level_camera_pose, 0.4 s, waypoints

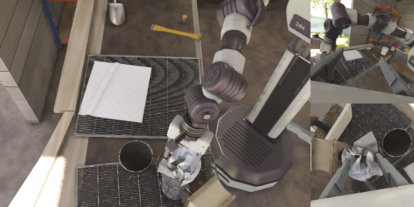R 94 832 336, -16 95 -26, -86 0 50, 74. L 386 638 386, -73 11 67, 68 4 73, 104. Camera 1056, 2 84 54, 100 -3 0
R523708334484595474414500550074 L596660347427511567568504573104

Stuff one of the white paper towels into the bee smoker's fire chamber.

R523710334484595473414500550054
